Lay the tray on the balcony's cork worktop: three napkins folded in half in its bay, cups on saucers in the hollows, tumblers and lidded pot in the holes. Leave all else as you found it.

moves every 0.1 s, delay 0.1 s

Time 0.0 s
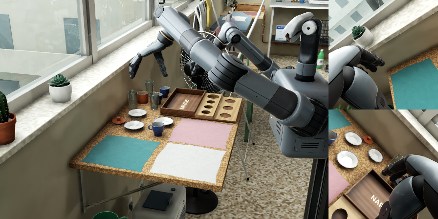C522 R550639705500600501400500506096t517487622i529606624m506607625r482607621e643649704 L488611608500600500600500494096t517513622i529394623m506393625r482393621e549584527

hold
Re497503500
Re491510499
Re487514498
R498500498t500503501i500497501m500497500r500497500e486512498 L499500499t500497501i500503501m500503500r500503500
R491500492t500508502i499492501m500491500r501491500e488503501 L497501498500501500500t500492502i499508501m500509500r501509500
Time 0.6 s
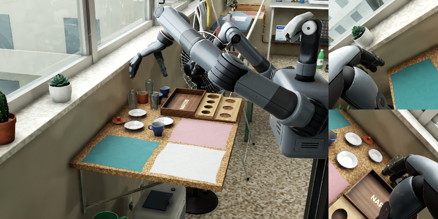C522 R550639705500600501400500506096t517488622i529605624m506607625r482606621e638654703 L488611608500600500600500494096t517512622i529394624m506394625r482394621e549584527

R481500485500501500500t500511502i499489501m500488500r501488500 L493502496t500489501i499511501m500512500r501512500
R471500477t500511501i499488500m500488500r501489500 L489504494501502500500t500489501i499512500m500512500r501512500
R464501472499501500500t500511500i499489500m500488500r501488500 L486506493501503500500t500488500i499511500m500512500r501512500
R461502470499502500500t500510500i499488500m500488500r501488500 L485508493501503500500t500489500i499512500m500512500r501512500
R461503470t500510500i500495500m500489500r501489500 L485510493501503500500t500489500i500505500m500511500r501511500
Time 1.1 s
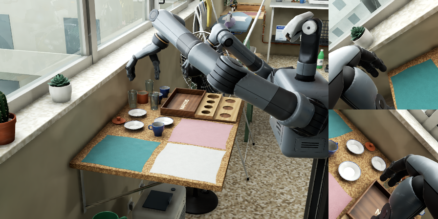C522 R535640693501600500400501508067t517504624i527587625m506588625r484588621e630645707 L482614605500600501600500490067t517495624i527413625m506412625r484412621e547586525

R463503471499502501500t500504500i500495500m500495500r500495500e477476507 L486512494500503500500t500496500i500505500m500505500r500505500
R465504472499502501500t500502500i500496500m500497500r500497500 L487513494500503500500t500497500i500504500m500503500r500503500
R465504472499502501500t500502500 L487515494501503500500t500501500i500501500
R466505471 L487516493501503500500t500491500i500504500m500503500
R467506472499502501500t500503500m500499500 L487518493501503500500t500499500i500501500m500501500
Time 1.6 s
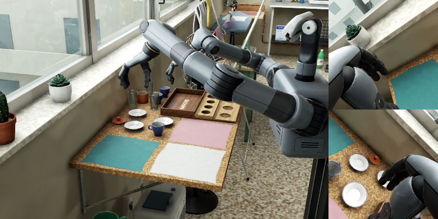C522 R516642677501600499401501511055t517510624i527581625m506582625r484582621e617627710 L475621601501600501599499484055t517489624i527418625m506419625r484418621e545591523

R468506474499502502500t500501500i500498500m500499500 L488519494t500495500i500504500m500502500
R468506475499502502500t500508499i500495499m500497499 L488520494500503500500t500502500i500499500m500499500
R469508474t500501500i500499500m500499500 L488521495500503500500i500499500
R469509474499501501500i500502500 L488522495501503500500i500499500m500499500
R471509474499502501500m500501500 L489523494501503500500
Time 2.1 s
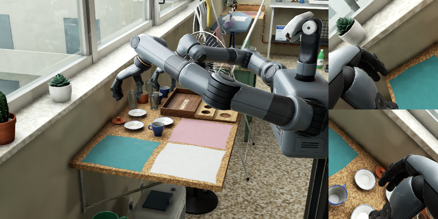C522 R499646663500600498401500514049t517514624i526579625m506580624r484581621e597627706 L468633598501600502598499479052t517487624i527419625m506419625r484419621e543598520

R473509474m500501500 L489523494501503500500
R474509474500501501500 L489523494501503500500
R474510476499501501500 L490524495501503501500
R475512477499502500500 L490525495
R477516478 L490527495500502500500
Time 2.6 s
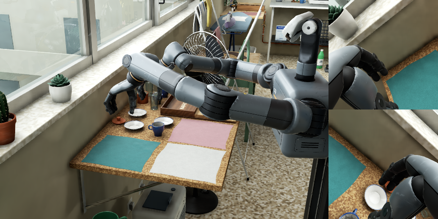C522 R486651651500600496401500517052t517513624i527581625m506581624r484581621e582633699 L463644596501600503597500474052t517488624i527419625m506419625r484419621e542604518

R478520478500501501500 L490530495
R478526478 L491534496501502500500
R479530480499501501500 L491537496
R480535480 L491540495501501500500
R481536481500501501500 L492540495501502500500
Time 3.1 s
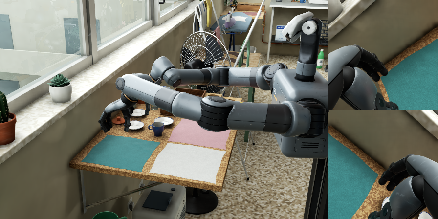C522 R472666638500600495402501519052t517512624i527581625m506581624r484581621e569642687 L457665593501600504596500471052t517488624i527419625m506419625r484419621e540615518

R484534483500501501500 L493538496
R487529486 L494533497
R491523490499501501500 L496524498500501500500
R495516494e497504495 L498516499
R498508497 L499508500
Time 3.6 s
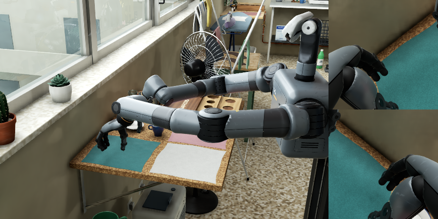C522 R466681631499600495402500521052t517512624i527581625m506581624r484581621e565647680 L454681591502600505595500469052t517488624i527419625m506419625r484419621e539623519

hold
hold
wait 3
R500503500 L500503500
R500506500 L500506499501500501500
R501511500501500501500 L500511499
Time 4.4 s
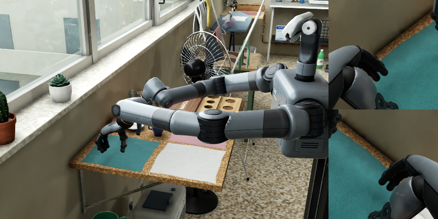C522 R466682631499600495402500521052t517512624i527581625m506581624r484581621e565648680 L454682591502600505595500469052t517488624i527419625m506419625r484419621e539624519

R501513500 L500513500500500501500
R501513500500500501500 L500513501500500501500
R500512501 L500511500501500502500
R500509500 L500509499
R500506500 L500506499
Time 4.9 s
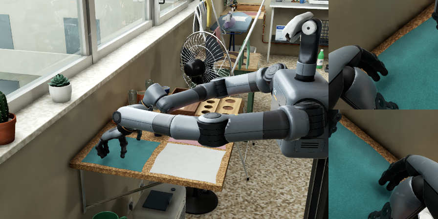C522 R466689631497600495402498521052t517512624i527581625m506581624r484581621e566651680 L454689591499600506595503469052t517488624i527419625m506419625r484419621e539627518

hold
hold
R501500500
hold
L500500500
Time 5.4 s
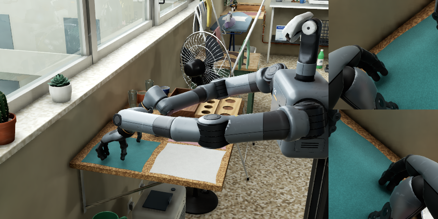C522 R466690631497600495402498521052t517512624i527581625m506581624r484581621e567651680 L454690591499600506595503469052t517488624i527419625m506419625r484419621e539627519

R500501500 L500502500
R500503500 L500503500
R500504500 L500504500
R500503500 L501504500
R500503500 L501504500
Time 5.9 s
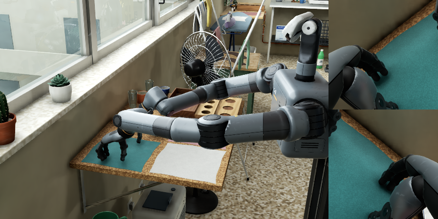C522 R466691631497600495402498521052t517512624i527581625m506581624r484581621e567652680 L454691591499600506595503469052t517488624i527419625m506419625r484419621e539628519

R500504500 L500503500
Rt500500499 L499504501
L499505501
R500505500501500501500 L499505500
Rt499501500 L500506500
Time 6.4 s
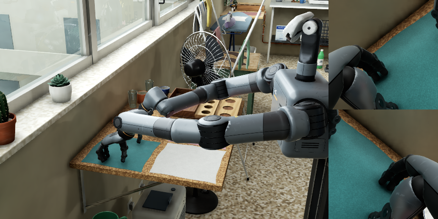C522 R466691631497600495402498521053t517512623i527581625m506581624r484581621e567652680 L454692591499600506595503469053t517488624i527419625m506419625r484419621e540629520

Lt500499500
hold
hold
R499505500500500499500
L499505500499500499500
R499505500499500498500t500500501 L498505500499500498500
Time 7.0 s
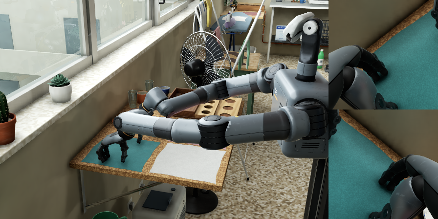C522 R466691631497600496402498521052t517513623i527581625m506581624r484581621e566652679 L454692591500600506595502469052t517487624i527419625m506419625r484419621e539629520

R499505501499500497500 L498505500499500498500
L499505500
hold
Rm500500501
R500506500
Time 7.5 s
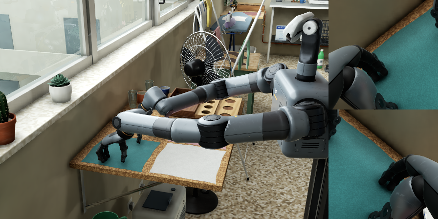C522 R466691631499600495402500521052t517513624i527581625m506581624r484581621e566652679 L454692591502600505595500469052t517488624i527419625m506419624r484419621e539629521

Rt500500499 L499506500500500499500
Lt501500499
Rm500500501 Lm500499501
Rm500500502
hold
Lt500500501
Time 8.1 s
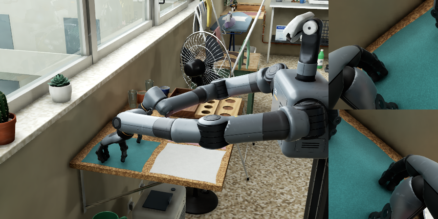C522 R466691631498600495402499521052t517513623i527581625m506581625r484581621e566652679 L454693591501600505595500469052t517488623i527419625m506420624r484419621e539629521

Lt499500501
L500505500500500499500m500498502
R500507500500500500500 L500506500500500500500
L500507500500500501500
R500507500 Lm500497501
L499507500
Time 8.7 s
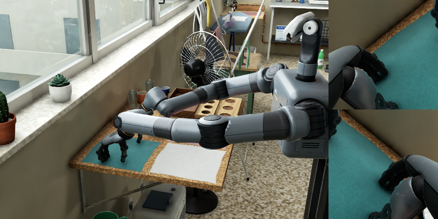C522 R466691631497600496402498521052t517513623i527581625m506581625r484581621e566652679 L454692591500600505595502469051t517487624i527419625m506419625r484419621e539629521

hold
Rm500501500
Lt500502500m500497500
R499507500
R499507500
Rt500500501 L499506499t500502500
Rt500505500i500495500m500495500r500495500 Lt500496500i500505500m500505500r500505500
Lt500495500
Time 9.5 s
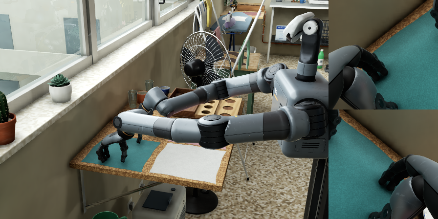C522 R466691631497600496402498521051t517513623i527580625m506581624r484581621e566652679 L454692591500600505595501469051t517487624i527420625m506418625r484419621e539629521

Rt500505500r500495500 L499507500i500505500r500505500
Rt500505500i500495500m500500501r500495500 Li500505500m500506500r500505500
Rt500505500i500495500r500495500 L499507499t501500500i499505500r500505500
Ri500495500r500495500 Li499505500m500506500r500505500
Rt500505500i500495500r500495500 Li499506500m500501499r500505500
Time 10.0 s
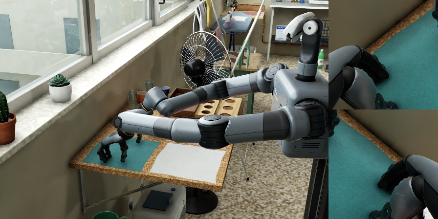C522 R466691631497600496402498521045t517515624i526572625m506581625r485572621e566652679 L454692592500600505595502469046t516487624i526428625m506421625r485428621e539629521

Ri500495500r500495500 Lt500499500i499506500r500505500
Rt500505500i500495500r500495500 Li499506500r500505500
Rt500506500i500495500m500499500r500495500 Li499506500r500505500
Ri500495500r500495500 Li499506500r500505500
Rt500502500i500495500r500495500 Li499506499r500505500
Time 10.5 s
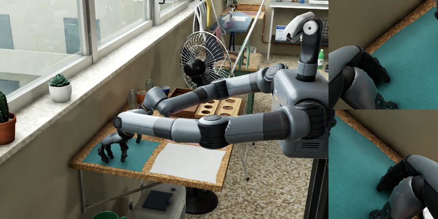C522 R466691631497600496402498521040t516516624i525565625m506581625r486565621e566652679 L454692591501600505595501469040t516486623i525437625m506422624r486435621e539629521

Ri500495500m500499500r500494500 Li499506499r500505500
R499506500i500495500r500494500 Li499506500r500505500
Ri500495500r501494500 Lr500505500
R499507500i500495500r501494500 Li500504500r500505500
Ri499495500r501494500 Li499506500r500505500
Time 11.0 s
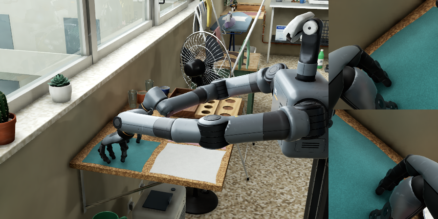C522 R466691631498600495402499521037t516516624i524557625m506581624r487556621e566652679 L454692592501600505595501469036t516486623i524445625m506422624r487443621e539629521

Ri499494500r501494500 Lr500506500
Ri499494500r501494500 Li499506499r501506500
Ri499494499r500495499 Lt501489499i500505498m500502500r500496500
Rt501511499i500496498m500498500r499510499 Lt502476496i499510495m500506499
Rt502524495i499490495m500494499r499511500 Lt503464491i499515492m500510498
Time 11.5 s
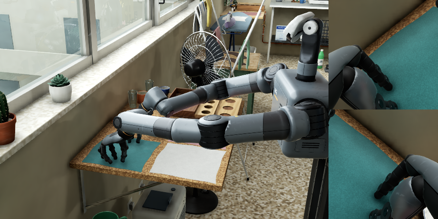C522 R466691631498600495402499521032t516516624i524549624m506582624r487550621e566652679 L455692591501600505595501469027t516483623i523455623m506424624r487444621e539629521

Rt503535490i499486493m500490498 Lt504463489i499515493m500510498r500499500
Rt503534488i499485493m500487498r500503500 Lt503475491i499512494m500510498r500503500
Rt503523491i499487494m500488499r500498500 L500505499t504478492m500508499r500504500
Ri499485493m500489499 Lt504477491m500508499r500504500
R502506500t504520492i499484492m500491499r500496500 L500506499t505476490m500505499r500505498
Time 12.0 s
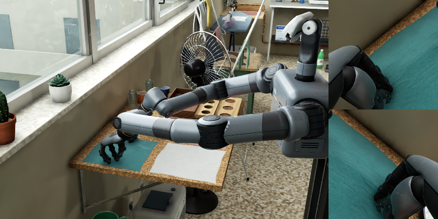C522 R465691631497600496402498521005t516538620i523545623m506573623r486558621e566652679 L454693592500600505595502469001t515464621i523457622m506436622r487444621e539629521

R501506500t505522491m500492499r500496500 Lt505476490m500505500r500506497
R501506500t505523490m500492499r500495500 Lt505476490i499515492m500504500
Rt506523490m500492499 L500506499r500502499
R501507500t506523490r500495498 Lt506477490m500502500
Ri499484491m500496499r500494497 Lt506476489
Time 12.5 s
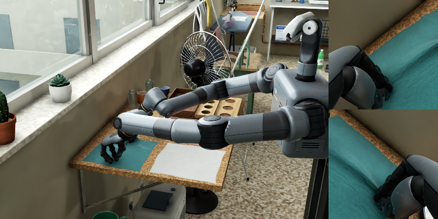C522 R466691631497600496402498521000t514540620i523545623m506564622r487554621e566652679 L454693592500600506595502469000t515461621i523455623m506443621r487450619e539629521

Rt506523489 Lm500502499
Rt506523490m500497500r500498499 L499507499
Lm500501500
Rt507519491 Lt507479490
R499501500500500500500 L499501500500500500500t504506504i500497501m500495504r500498502
